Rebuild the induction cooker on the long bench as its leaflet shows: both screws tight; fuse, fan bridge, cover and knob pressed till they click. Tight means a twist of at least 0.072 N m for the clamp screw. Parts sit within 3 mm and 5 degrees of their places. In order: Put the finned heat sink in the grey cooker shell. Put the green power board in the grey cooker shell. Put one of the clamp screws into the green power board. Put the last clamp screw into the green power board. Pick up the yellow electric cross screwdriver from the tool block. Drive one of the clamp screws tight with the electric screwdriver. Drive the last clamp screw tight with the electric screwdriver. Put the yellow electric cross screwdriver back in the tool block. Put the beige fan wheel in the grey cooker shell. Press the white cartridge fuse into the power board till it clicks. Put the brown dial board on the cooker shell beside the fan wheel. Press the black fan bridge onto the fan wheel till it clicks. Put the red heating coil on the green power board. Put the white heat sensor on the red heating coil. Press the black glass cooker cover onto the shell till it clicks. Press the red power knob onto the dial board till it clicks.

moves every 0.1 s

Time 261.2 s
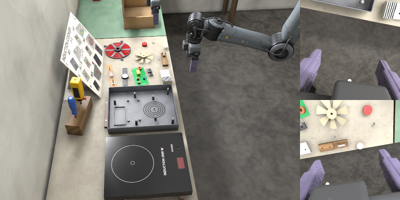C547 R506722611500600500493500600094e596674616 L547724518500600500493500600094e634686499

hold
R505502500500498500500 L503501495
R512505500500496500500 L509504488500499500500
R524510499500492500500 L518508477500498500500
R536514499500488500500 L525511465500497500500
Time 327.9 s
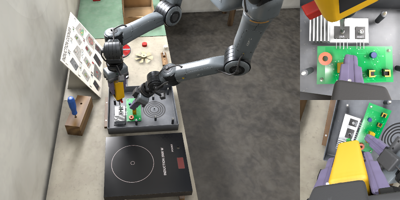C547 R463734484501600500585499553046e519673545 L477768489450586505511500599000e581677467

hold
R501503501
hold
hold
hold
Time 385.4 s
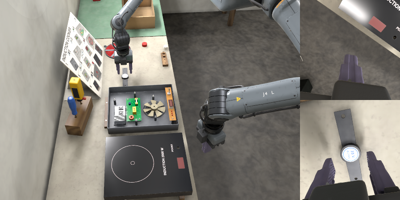C547 R464770556501600500400501493056e505659605 L548724398500600500454500589000e605614370

R500505500
R500511500501500501500
R500515499
R500516499
R499513499
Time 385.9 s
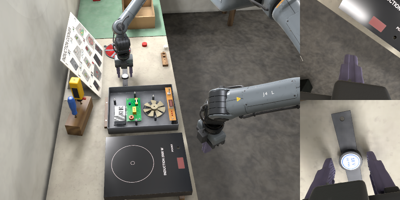C547 R464777555500600500400500493056e505661602 L548724398500600500454500589000e605614370

R500509500
R500505500
hold
hold
R500499500500500500460
R500500500500500500460
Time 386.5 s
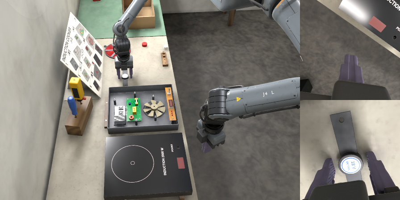C547 R464779555500600500400500493056e504662600 L548724398500600500454500589000e605614370

R500500500500500500460
R500500500
hold
R500500500500500500460
R500500500500500500490
R500500500500500500490
R500500500500500500490
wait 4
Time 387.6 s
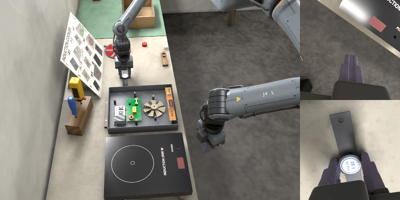C547 R464779555500600500400500493038e504662600 L548724398500600500454500589000e605614370

R500491500
R500480500
R502470498
R505464493e498490516
R510469484
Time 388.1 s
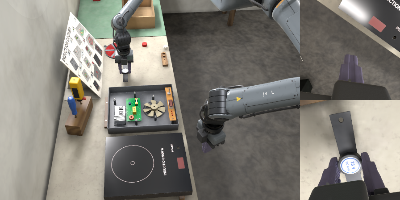C547 R466767554499600500400500493038e505658607 L548724398500600500454500589000e605614370

R515477475
R522488465
R526496459
R528499457
R528500456
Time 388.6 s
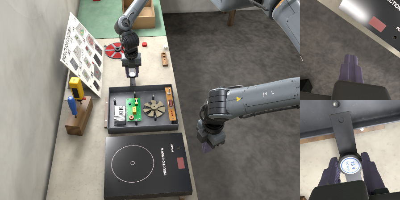C547 R477760535500600501400500493038e507663600 L548724398500600500454500589000e605614370

R528500456
R528500456
R528501456
R528501456500501500500
R528500456
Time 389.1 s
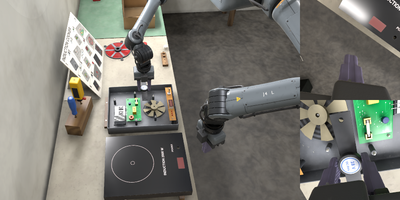C547 R493760511500600501400500494038e511671584 L548724398500600500454500589000e605614370

R528501458
R523507465
R516514475
R508517487
R502516496
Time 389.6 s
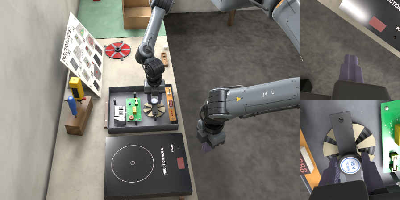C547 R504766494500600501400500494038e513674570 L548724398500600500454500589000e605614370

R499509500
hold
hold
R501503501
R502506501
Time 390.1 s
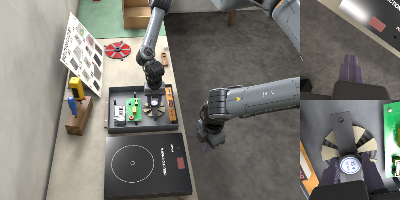C547 R504769494500600501400500494038e513674569 L548724398500600500454500589000e605614370

R501506500
R500505500499499500500
R500506500
R500506501
R500507501
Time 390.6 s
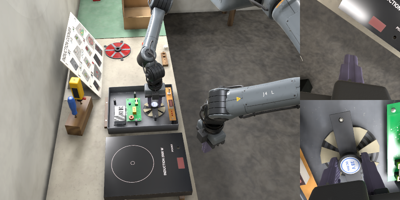C547 R504771494499600500400499493038e512674569 L548724398500600500454500589000e605614370

R500509501
hold
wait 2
R501507501500500500512
R501505501
R501503501
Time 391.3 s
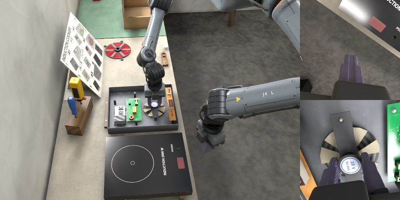C547 R504771494500600500400500493038e512674569 L548724398500600500454500589000e605614370

R501502501
hold
R499499499
hold
hold
hold
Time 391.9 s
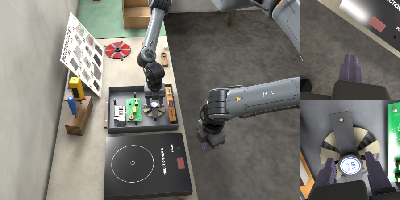C547 R504772494500600500400500493050e512674569 L548724398500600500454500589000e605614370

R500492501
R498484503500501500508
R493483515
R488486528e497496525
R483492540e493493532
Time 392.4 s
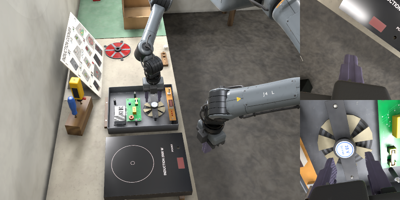C547 R501765501500600500400500494053e512673577 L548724398500600500454500589000e605614370

R480498545
R480501547
R480501547
R480500547
R479500547
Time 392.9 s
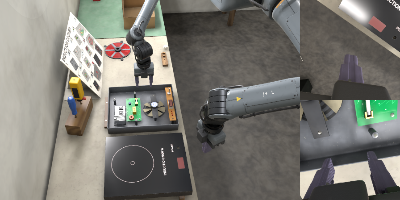C547 R490764526500600500400500494058e509666597 L548724398500600500454500589000e605614370

R479501547
R479500547
R480500547
R480500547
R480501547
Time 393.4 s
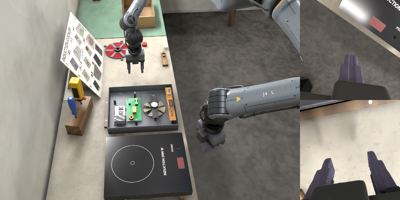C547 R479764552500600500400500494058e508656613 L548724398500600500454500589000e605614370

R479500547
R480500547
R479500547
R479500547
R479500547
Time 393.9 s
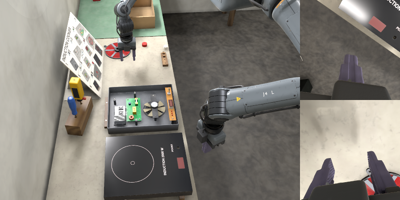C547 R467764579500600500400500494058e507647622 L548724398500600500454500589000e605614370

R480500547
R480500547
R479500547
R479500546
R480502544
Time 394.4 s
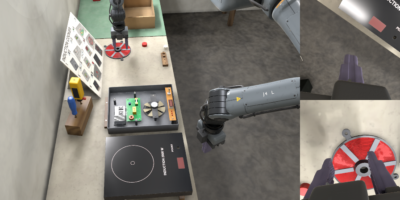C547 R456764605500600500400500494058e505642625 L548724398500600500454500589000e605614370

R483505539
R490510524
R497514509
R500511501
hold
